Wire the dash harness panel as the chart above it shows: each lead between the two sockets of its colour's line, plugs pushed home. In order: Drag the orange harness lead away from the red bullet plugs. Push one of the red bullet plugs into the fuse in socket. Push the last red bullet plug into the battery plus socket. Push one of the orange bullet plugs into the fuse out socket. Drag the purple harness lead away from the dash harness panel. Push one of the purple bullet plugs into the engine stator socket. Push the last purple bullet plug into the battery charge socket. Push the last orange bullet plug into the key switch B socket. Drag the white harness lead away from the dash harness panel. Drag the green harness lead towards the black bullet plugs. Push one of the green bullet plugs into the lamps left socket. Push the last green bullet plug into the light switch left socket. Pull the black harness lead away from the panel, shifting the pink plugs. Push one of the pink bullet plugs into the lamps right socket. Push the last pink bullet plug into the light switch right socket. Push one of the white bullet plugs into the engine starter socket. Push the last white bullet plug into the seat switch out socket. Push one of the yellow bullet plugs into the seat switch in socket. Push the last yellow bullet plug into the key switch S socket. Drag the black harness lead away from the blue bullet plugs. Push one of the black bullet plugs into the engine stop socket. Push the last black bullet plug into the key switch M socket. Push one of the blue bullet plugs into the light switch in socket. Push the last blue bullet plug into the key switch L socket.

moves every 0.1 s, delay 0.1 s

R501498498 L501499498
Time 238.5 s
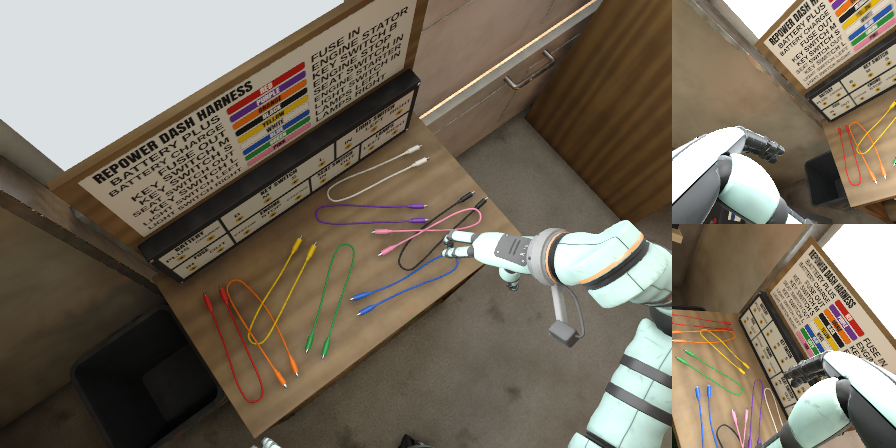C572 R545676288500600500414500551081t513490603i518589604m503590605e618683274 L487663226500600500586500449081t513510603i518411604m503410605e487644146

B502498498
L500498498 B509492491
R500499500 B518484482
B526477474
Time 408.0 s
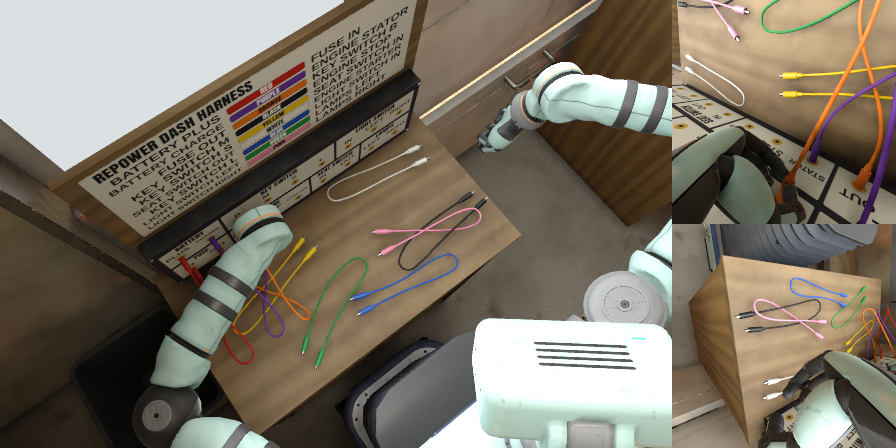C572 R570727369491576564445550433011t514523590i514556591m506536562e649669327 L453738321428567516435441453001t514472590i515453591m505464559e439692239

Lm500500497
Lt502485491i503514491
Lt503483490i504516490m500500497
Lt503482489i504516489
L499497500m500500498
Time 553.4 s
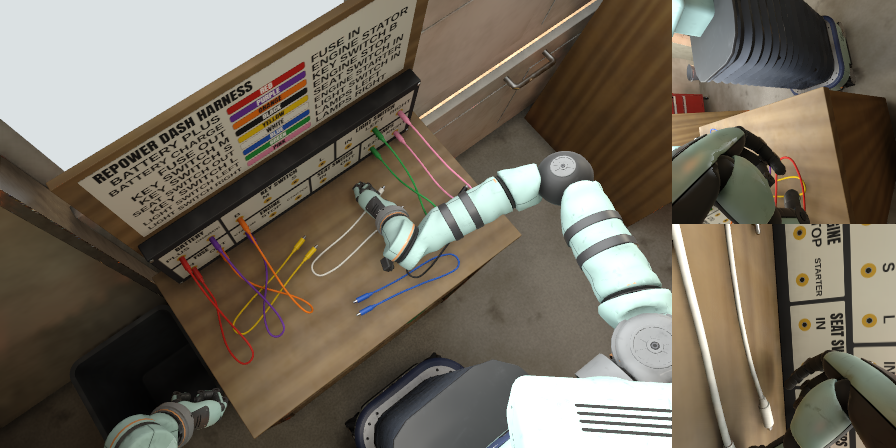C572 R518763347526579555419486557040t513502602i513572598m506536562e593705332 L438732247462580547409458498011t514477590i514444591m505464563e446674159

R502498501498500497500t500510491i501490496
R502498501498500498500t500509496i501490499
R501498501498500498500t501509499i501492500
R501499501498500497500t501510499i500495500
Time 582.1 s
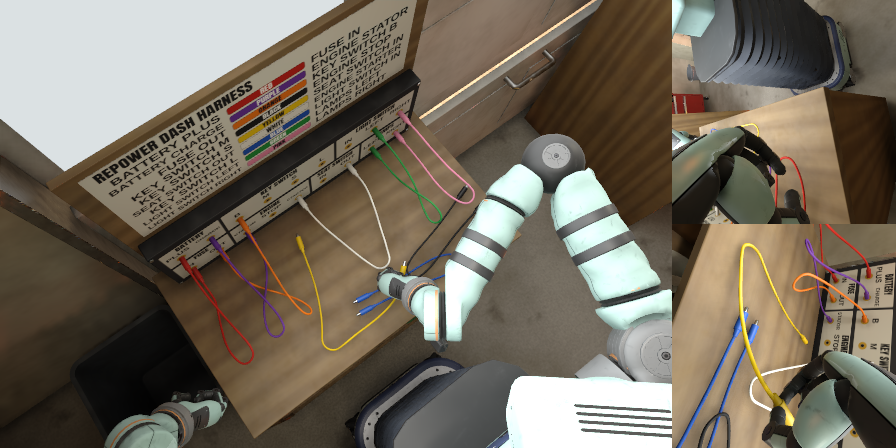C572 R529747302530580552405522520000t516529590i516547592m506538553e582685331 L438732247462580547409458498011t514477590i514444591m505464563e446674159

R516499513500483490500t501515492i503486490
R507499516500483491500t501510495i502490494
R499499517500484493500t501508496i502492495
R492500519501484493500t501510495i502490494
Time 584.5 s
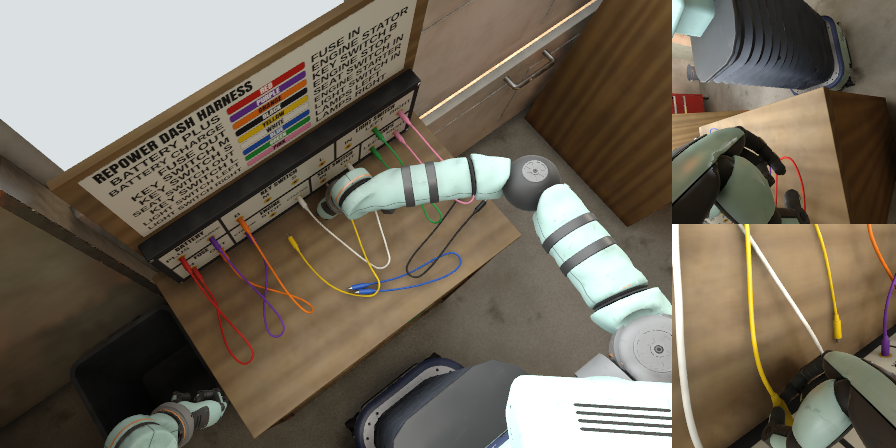C572 R495760347508569572434557452001t516529590i516547592m506538552e577700328 L438732247462580547409458498011t514477590i514444591m505464563e446674159

hold
hold
hold
hold
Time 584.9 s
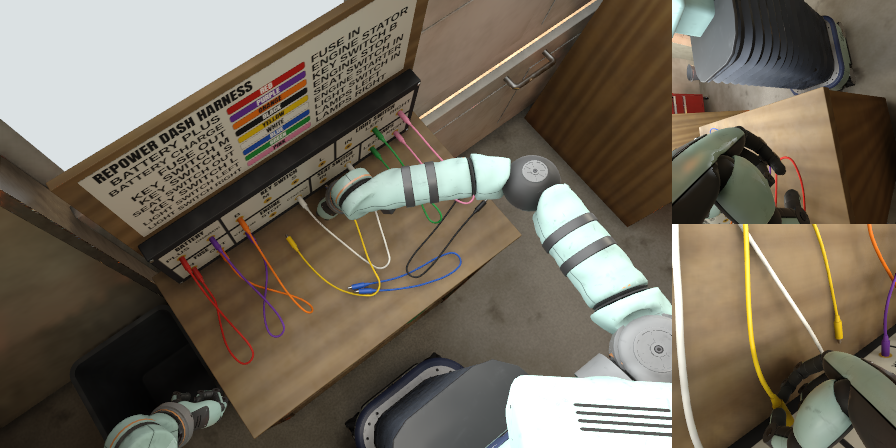C572 R495760347508569572434557452001t514529590i518547592m506538553e577700328 L438732247462580547409458498011t514477590i514444591m505464563e446674159

R500498500500505500500
R499498501499511500500
R498497501499513500500
R498497502500512500500
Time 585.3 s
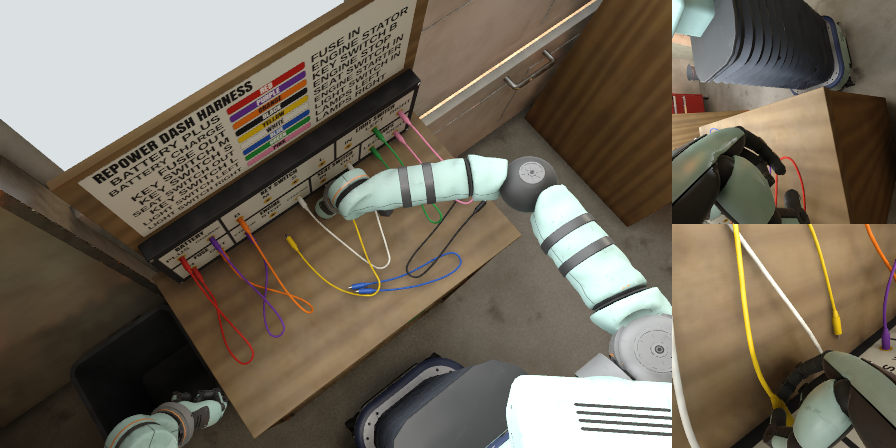C572 R495760348514570570430557457001t514529590i518547592m506538553e575700327 L438732247462580547409458498011t514477590i514444591m505464563e446674159

R498498502500507500500
R499498503t502507497
R499498503
R499498502
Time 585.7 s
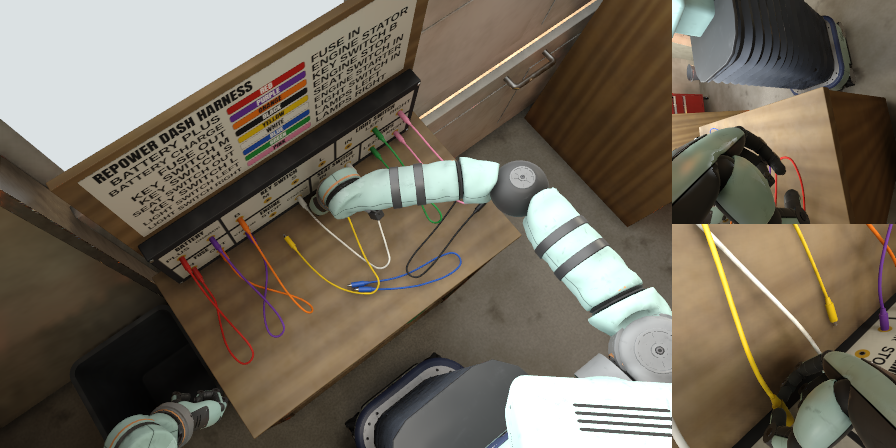C572 R493759349522570568426557465001t514529590i518547592m506538553e571700326 L438732247462580547409458498011t514477590i514444591m505464563e446674159

R500498502
R500498503t502507497
Rt502509496i500490493
Rt502511495i500488492
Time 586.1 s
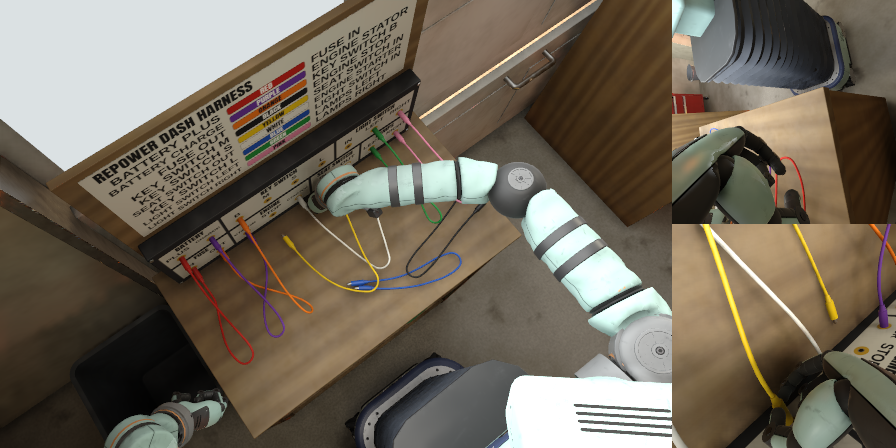C572 R493759350522570568426557465001t515529590i518547592m506538553e570700325 L438732247462580547409458498011t514477590i514444591m505464563e446674159

Rt502513494i501487491
R501498502t503514493i503485490
Rt503516492i503484488
Rt503516491i504483487
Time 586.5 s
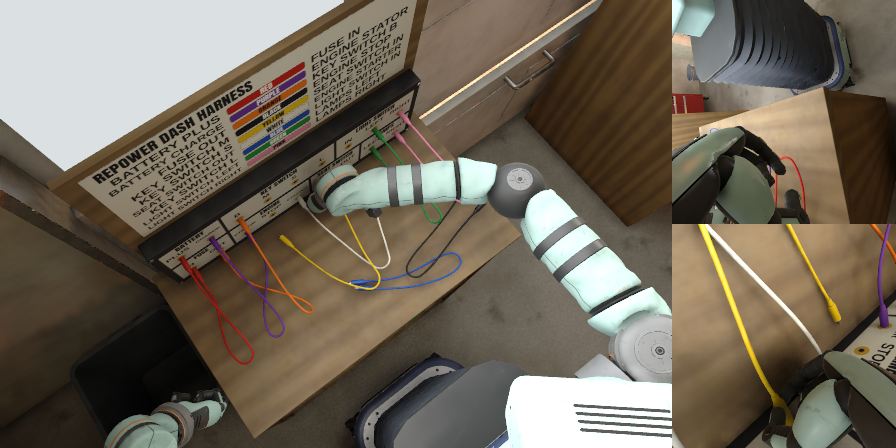C572 R492760350522570568426557464001t515529590i516547592m506538553e570700325 L438732247462580547409458498011t514477590i514444591m505464563e446674159

hold
hold
R501496504
R501495505
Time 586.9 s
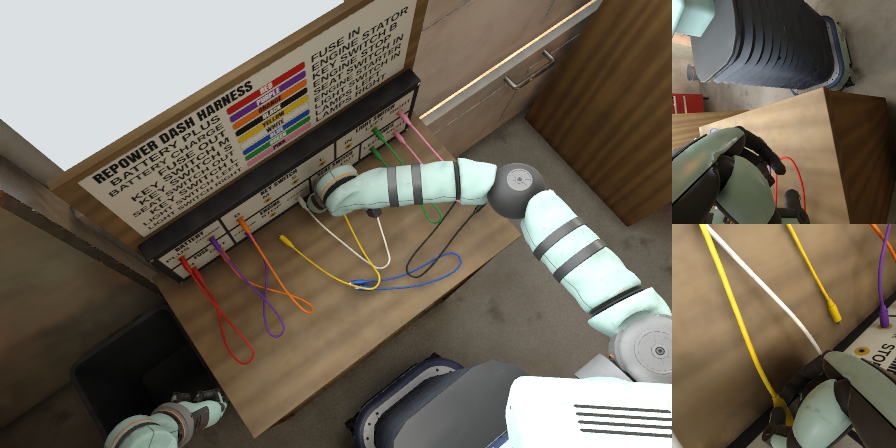C572 R492760350522570568426557464001t515529590i515547592m506538553e570700325 L438732247462580547409458498011t514477590i514444591m505464563e446674159

R501495506
R501495507
R500495508
R499496507t502515494
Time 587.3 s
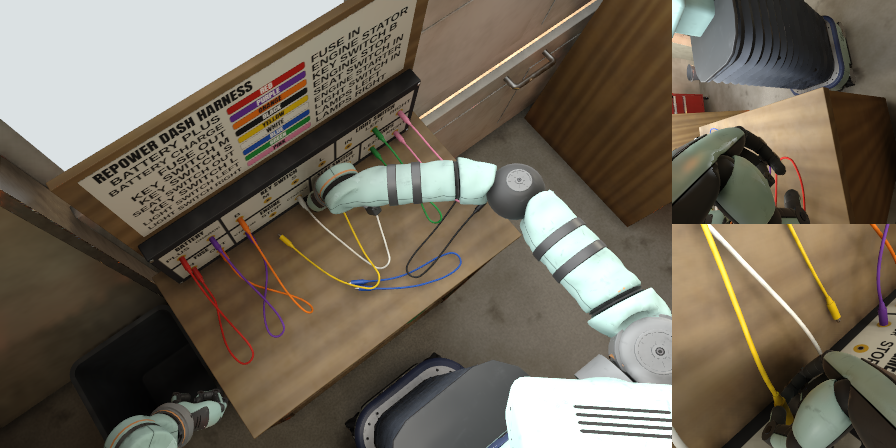C572 R492759351522570568426557464000t516530589i515548592m506538553e570700325 L438732247462580547409458498011t514477590i514444591m505464563e446674159

R499496508t501515492i504483488
R498496508
R499496507
hold
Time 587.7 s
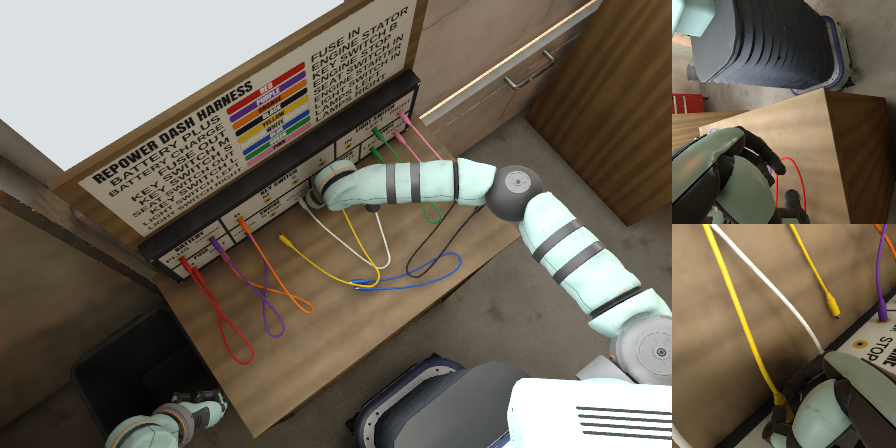C572 R491759352522570568426557464000t516530589i516548592m506538553e569700324 L438732247462580547409458498011t514477590i514444591m505464563e446674159

hold
hold
R501496503t501511494i503486491
R503496501t500504498i501495497
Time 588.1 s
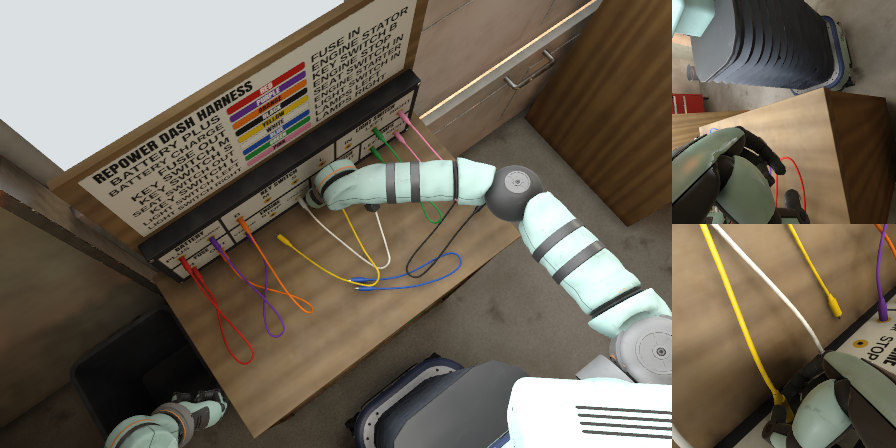C572 R492759352521570568426557464000t516531589i516548592m506538553e569700324 L438732247462580547409458498011t514477590i514444591m505464563e446674159

Rt500499500i500501500
R502496501t500498500
R502494497t500498500i500501500
R502490492t500497500i500501500
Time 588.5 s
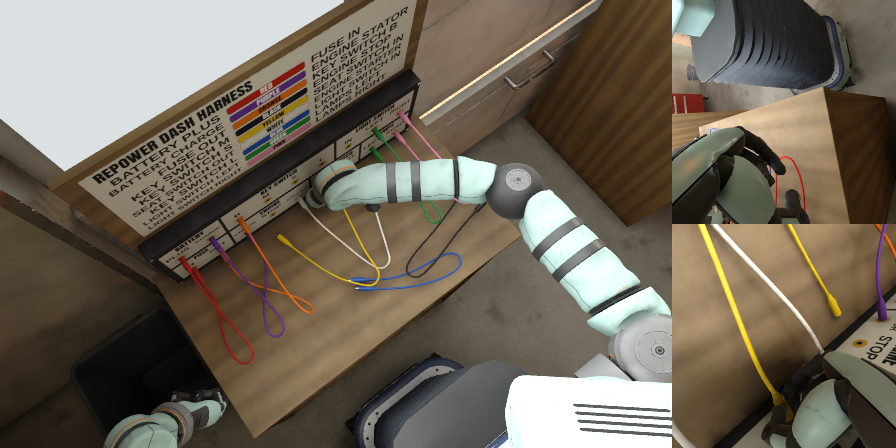C572 R492759352522570568426557464002t516529589i515550593m506538553e569700325 L437732247462580547409458498011t514477590i514444591m505464563e446674159

R501483484499499501500t499494501i499506499m500500501
R499475477498498503500t499495501m500499505
R495465474495494506500t499497501i499504499m500498506
R489459473491489510500m500499506
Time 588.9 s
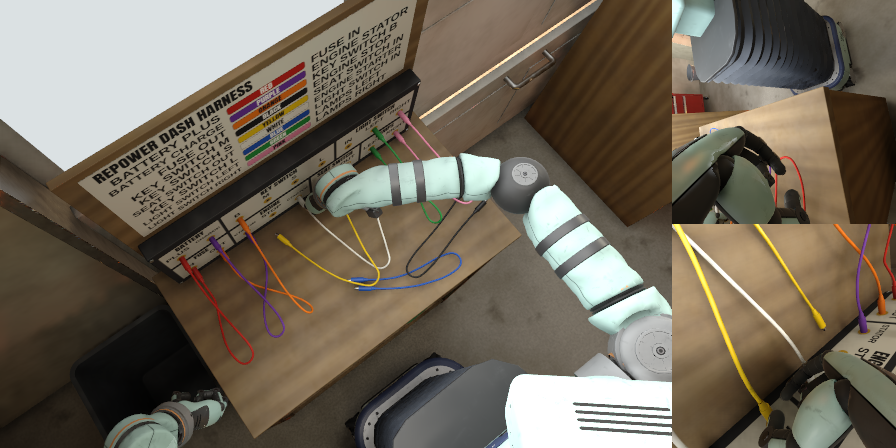C572 R491752346519571568425555463009t515524589i515555592m506538554e571696326 L438732247462580547409458498011t514477590i514444591m505464563e446674159

R481467473488486514500m500500505
R473482473486485517500
R470497474487484519500
R471509476490485521500e500530496
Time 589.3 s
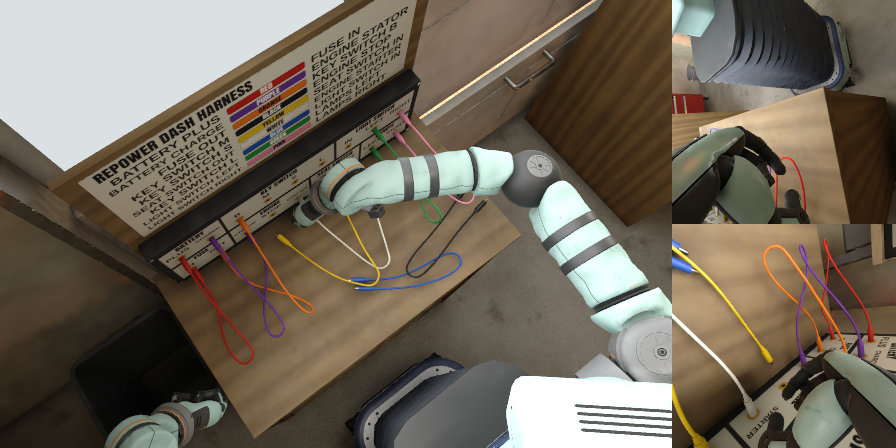C572 R482740333492583556426533441010t515524590i514556592m506537561e574695327 L438732247462580547409458498011t514477590i514444591m505464563e446674159

R477523482493488520500m500500501
R485533489495490517500
R492535493496493512500
R497531497498496507500
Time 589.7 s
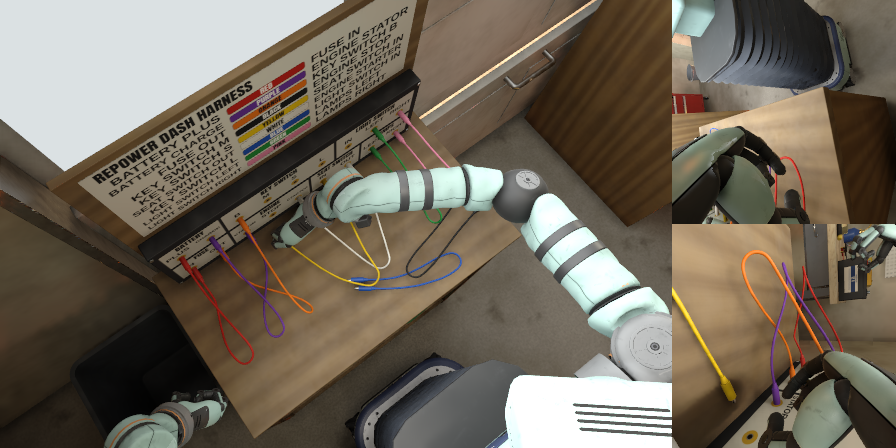C572 R471747325463582543433508426010t515524590i514556592m506537562e574710325 L438732247462580547409458498011t514477590i514444591m505464563e446674159

R500522499
R501513498
R501505499
hold
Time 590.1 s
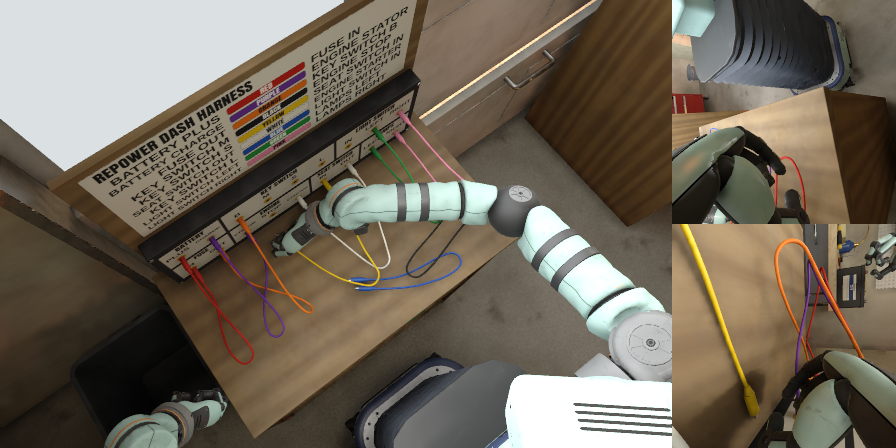C572 R468759324454580538436500423010t515524590i514556592m506537562e575718322 L438732247462580547409458498011t514477590i514444591m505464563e446674159

hold
R502504499499500501500
R502509499497500502500
R502511499498500502500
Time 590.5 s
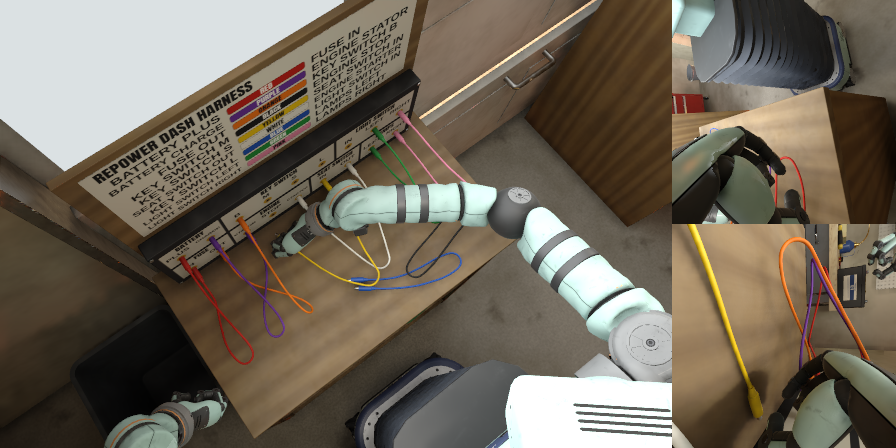C572 R468760324453580538436500423010t515524590i514556592m506537562e575719322 L438732247462580547409458498011t514477590i514444591m505464563e446674159

R502512499
R502510499
R501506499
R501503499
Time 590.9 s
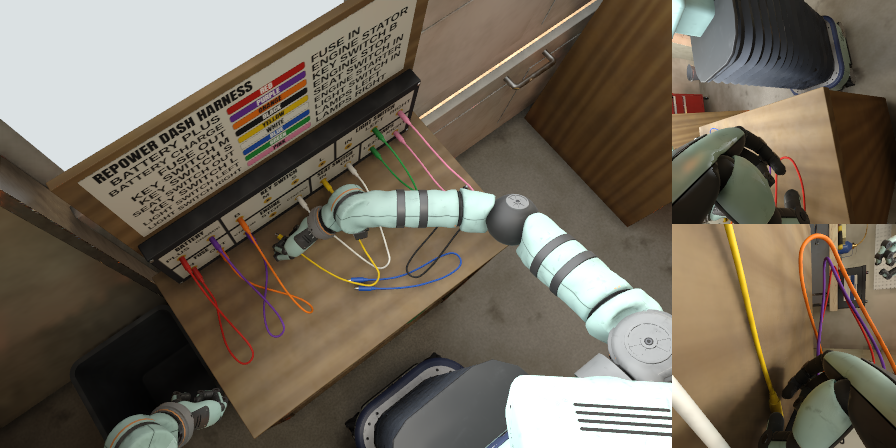C572 R469767324452580536436497423010t515524590i514556592m506537562e575723320 L438732247462580547409458498011t514477590i514444591m505464563e446674159

R502502499
Rt500499501
hold
hold
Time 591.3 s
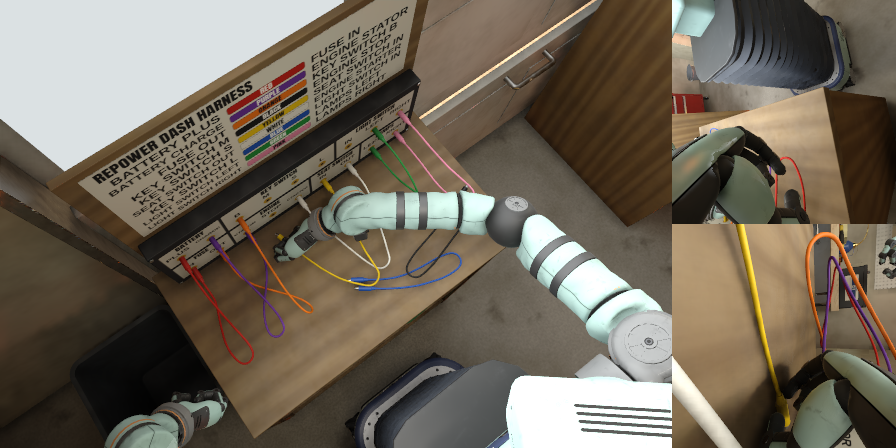C572 R469768323452580536436497423010t514524590i514556592m506537562e575724319 L438732247462580547409458498011t514477590i514444591m505464563e446674159

R501501500499499501500t501504501i501495500
hold
R501501500499500501500i501495500
R501501500498500501500i500495500
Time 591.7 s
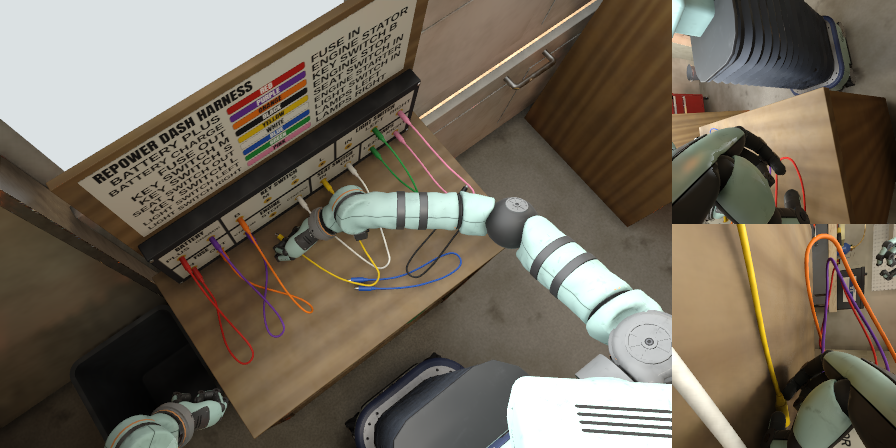C572 R469768323451580535437495422006t514526590i515553592m506537562e575724319 L438732247462580547409458498011t514477590i514444591m505464563e446674159

R502501500498500502500i500495500
Rt501501500i500495500
R502502500499500501500t501502500i501495500
Rt501501500i500499500
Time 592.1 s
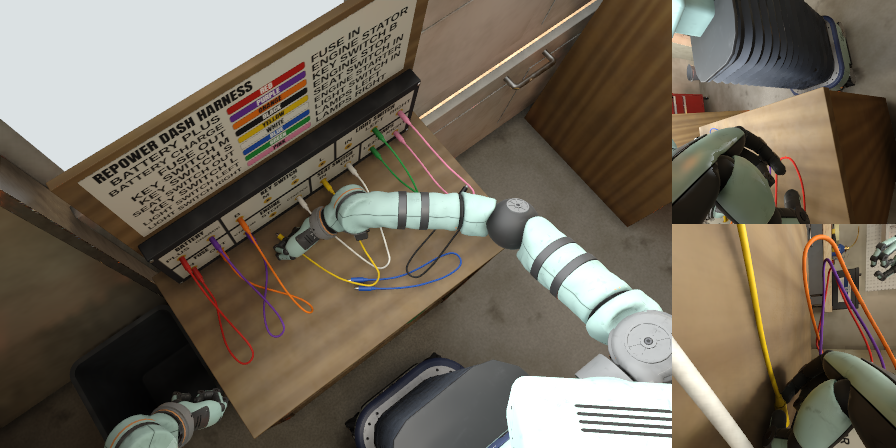C572 R469768323449579533437492423003t513527590i515549592m506537562e576725319 L438732247462580547409458498011t514477590i514444591m505464563e446674159

Rt501501499i500498498
R502502501t502503498i501495497m500500497
Rt502505498i502493497
Ri501494497
